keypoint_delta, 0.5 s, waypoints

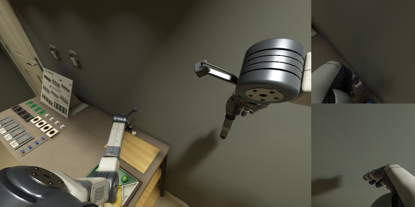R 211 284 275, 0 100 0, 59 0 81, 96, tips 15 -12 123, 21 106 124, 4 106 125, -13 107 122, -28 104 102. L -186 703 652, 29 93 24, 63 0 -78, 22, tips 15 -21 125, 15 -72 126, 6 -43 74, -10 -41 66, -21 -39 59. Base. Camera 751, 0 62 78, 100 0 0

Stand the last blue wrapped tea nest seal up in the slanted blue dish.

R499500500 L500529498501500497495499504t500503500i500498500m500499500r500500500l500500499 B500500500
